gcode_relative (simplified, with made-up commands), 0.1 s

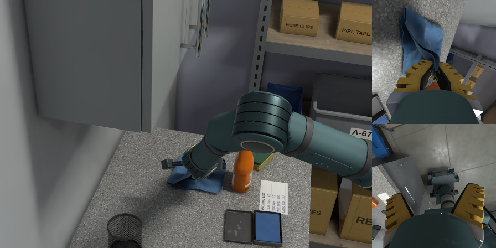R 459 75 248, 0 0 -100, 0 -100 0, 87. L 230 659 86, 74 16 -66, 64 14 75, 1. Camera -905 384 1058, 78 22 -59, 31 -95 5

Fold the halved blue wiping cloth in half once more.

T2 G91 G1 X2.0 Y-0.4 Z3.5 A0.1 B-0.7 C-1.1 S1.3
